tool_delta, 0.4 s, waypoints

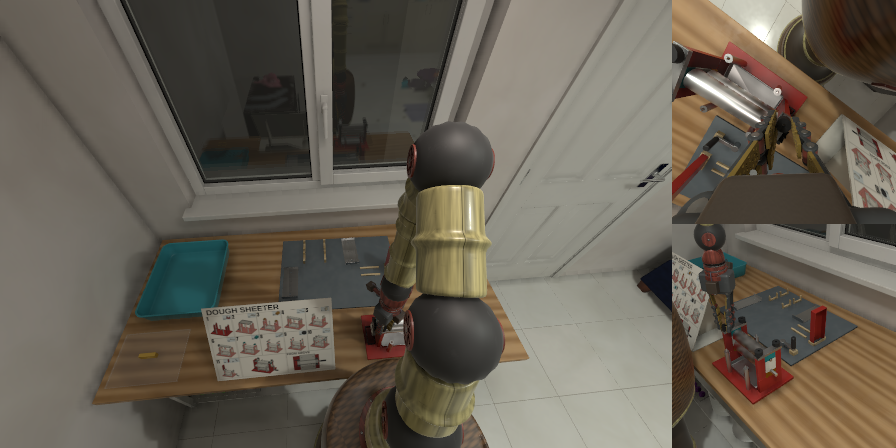R 161 914 358, 0 100 0, -74 0 -67, 22. Base. Camera 1094, 0 74 67, 100 0 0

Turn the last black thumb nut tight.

R500500500500500505478 B500500500
